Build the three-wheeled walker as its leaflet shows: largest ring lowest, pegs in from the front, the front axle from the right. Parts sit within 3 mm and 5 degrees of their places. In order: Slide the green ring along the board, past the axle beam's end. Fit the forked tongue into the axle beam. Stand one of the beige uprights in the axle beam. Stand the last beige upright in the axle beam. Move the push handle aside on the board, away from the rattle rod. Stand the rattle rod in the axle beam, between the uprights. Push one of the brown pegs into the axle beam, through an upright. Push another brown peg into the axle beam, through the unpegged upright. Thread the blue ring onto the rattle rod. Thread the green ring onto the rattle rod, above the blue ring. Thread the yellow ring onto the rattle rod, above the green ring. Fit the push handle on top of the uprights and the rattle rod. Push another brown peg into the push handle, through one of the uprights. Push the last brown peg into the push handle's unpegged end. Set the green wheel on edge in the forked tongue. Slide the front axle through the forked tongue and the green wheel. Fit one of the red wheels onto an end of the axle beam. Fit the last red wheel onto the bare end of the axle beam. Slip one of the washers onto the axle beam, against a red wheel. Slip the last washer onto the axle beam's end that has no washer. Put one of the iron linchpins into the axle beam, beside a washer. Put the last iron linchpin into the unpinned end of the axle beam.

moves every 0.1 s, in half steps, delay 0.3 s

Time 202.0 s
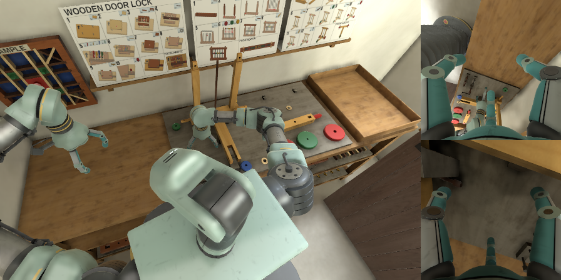C556 R495732404501599515508514401142t500418646i571541646m428541646e562660376 L403656337500600500404500530100t500558647i550471647m450471647e372606274

R504498500489502501500
hold
R504496498496502500500
R504496498
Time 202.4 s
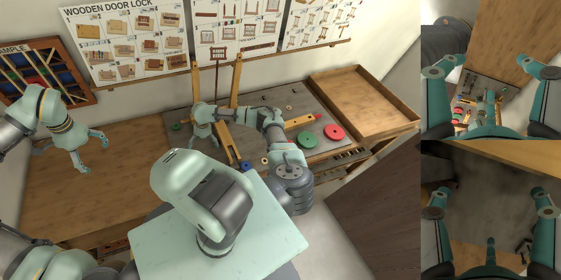C556 R496732404501600507506507400142t500418646i571541646m428541646e561660376 L403656337500600500404500530100t500558647i550471647m450471647e372606274

hold
hold
hold
R500500500
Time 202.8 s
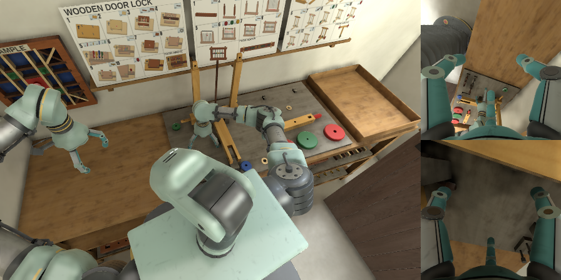C556 R496732404500600504505504400142t500418646i571541646m428541646e561659377 L403656337500600500404500530100t500558647i550471647m450471647e372606274

R499502503
R498506505
R497506508498500501500
R498508510
R498508510
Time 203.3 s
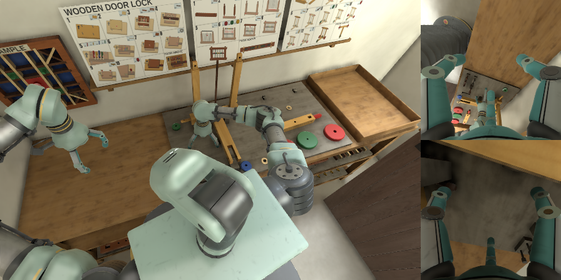C556 R496733404501600504505504400142t500418646i571541646m428541646e561660377 L403656337500600500404500530100t500558647i550471647m450471647e372606274

R498508510
R497506508501500502500
R496506509
R496506509
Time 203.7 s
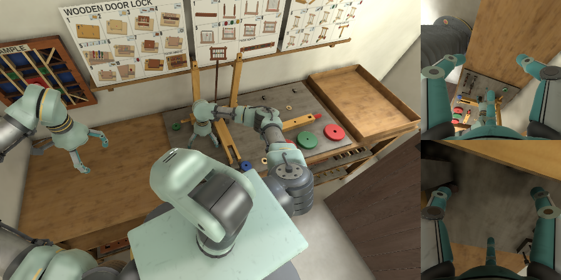C556 R495734406500600503505503400142t500418646i571541646m428541646e559661376 L403656337500600500404500530100t500558647i550471647m450471647e372606274

R497506511
R498506510
R500508509
R500506504
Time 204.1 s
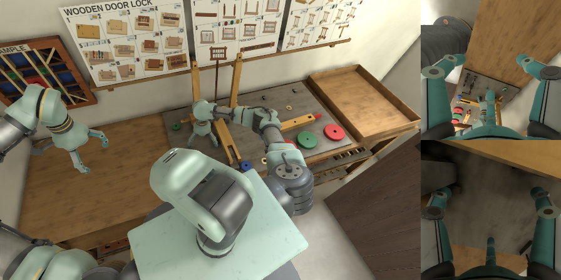C556 R494736408499600503505503400142t500418646i571541646m428541646e557661376 L403656337500600500404500530100t500558647i550471647m450471647e372606274

R501506502
R500504500
R499504498
hold
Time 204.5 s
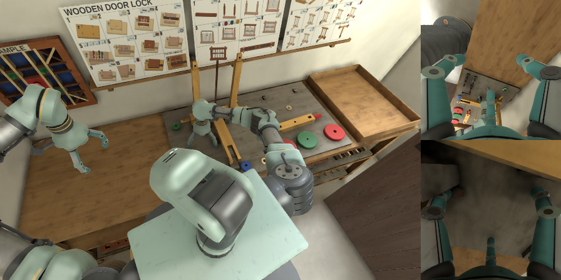C556 R494737409500600503505503400142t500418646i571541646m428541646e556662376 L403656337500600500404500530100t500558647i550471647m450471647e372606274

R501500497
hold
hold
hold
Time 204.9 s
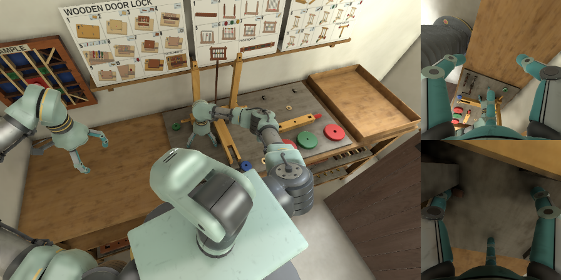C556 R494738409499600503505503400142t500418646i571541646m428541646e556662376 L403656337500600500404500530100t500558647i550471647m450471647e372606274

hold
hold
R504498495t500501501
R504498491
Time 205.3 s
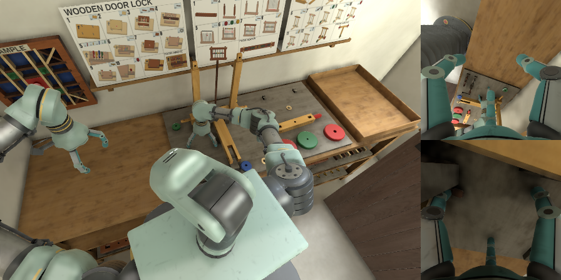C556 R494738409499600503505504400142t500418646i571541646m428541646e556662376 L403656337500600500404500530100t500558647i550471647m450471647e372606274

R506498486
R508498480
R508498477
R509498475499498498500
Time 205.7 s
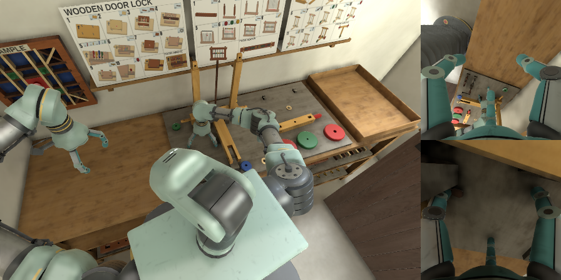C556 R494738409499600504505504400142t500417647i571541646m428541646e557663375 L403656337500600500404500530100t500558647i550471647m450471647e372606274

R509498475
R508498476
R508498477
R507498478
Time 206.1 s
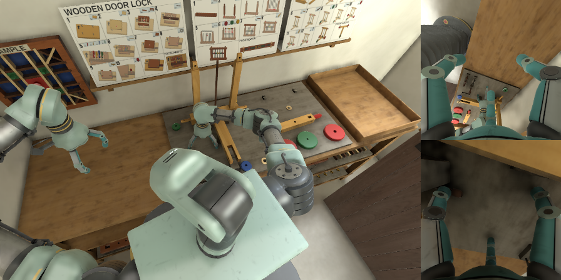C556 R496738405500600504506504400142t500417647i571541646m428541646e559663375 L403656337500600500404500530100t500558647i550471647m450471647e372606274

Rt500502500
hold
hold
Rt500502501
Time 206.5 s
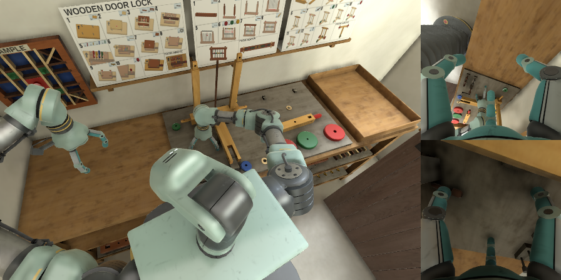C556 R496738402500600504506504400142t500418647i571541646m428541646e561663375 L403656337500600500404500530100t500558647i550471647m450471647e372606274

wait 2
R503498489
R506498481
R508498473
R508498469
R509498466499502503500
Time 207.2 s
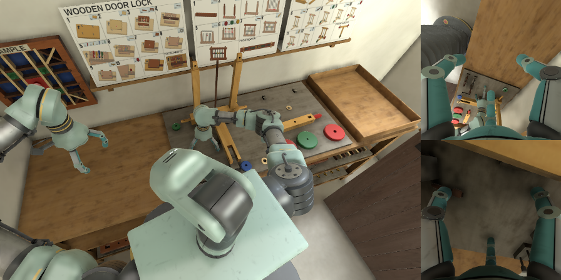C556 R497738401500600504506504400142t500418647i571541646m428541646e562663375 L403656337500600500404500530100t500558647i550471647m450471647e372606274

R509498466t500501500
R509498466
R509498466
R507498467t500500501
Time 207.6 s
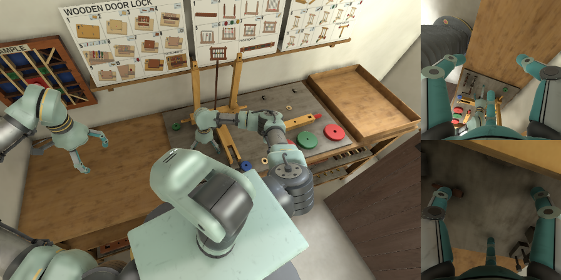C556 R498738397500600504506504400142t500419647i571541646m428541646e565663374 L403656337500600500405500530100t500558647i550471647m450471647e372606274

R506498472
R506498481
R503498489
Rt500502500
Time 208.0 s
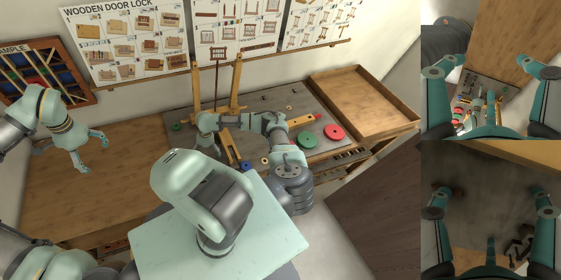C556 R499738392499600504505504400142t500418647i571541646m428541646e567664374 L403656337500600500404500530100t500558647i550471647m450471647e372606274

hold
hold
hold
R500482500
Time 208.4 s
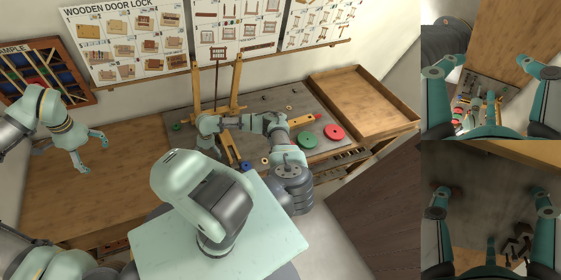C556 R499738390499600504505504400142t500418647i571541646m428541646e568664374 L403656337500600500404500530100t500558647i550471647m450471647e372606274

R499466503500502500500t500505500i496498500m504498500
R497458506501510502500t500513500i489494500m511494500
R495458507501522502500i490494500m510494500
R495470507502534504500t500509500i490494500m510494500
